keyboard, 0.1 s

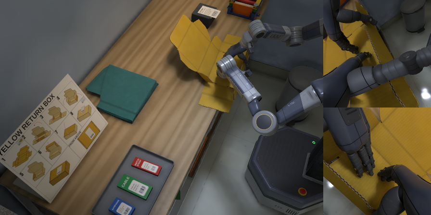R 368 1178 1171, 25 97 -6, -95 26 19, 96, tips 16 -9 123, 21 106 124, 4 100 125, -13 107 121, -28 105 102. L 298 1199 1038, -6 98 -19, -28 -20 -94, 96, tips 122 -1 31, 28 -137 103, 5 -158 97, -15 -147 95, -33 -114 95. Base. Camera 2008, -1 79 61, 100 1 0

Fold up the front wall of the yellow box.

R> middle 0 2 -1 L> middle 0 6 7
